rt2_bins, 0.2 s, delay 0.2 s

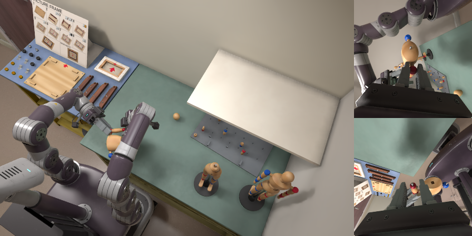R 331 -32 278, -15 46 -87, -82 -55 -15, 34. L 293 34 254, -21 -95 -22, 49 9 -87, 20. Base. Camera 56 -439 1284, 39 21 -90, 49 -87 0

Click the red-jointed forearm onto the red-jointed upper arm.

0 129 101 126 137 114 126 163 128 128 128 128 128 128 255 128 128 128
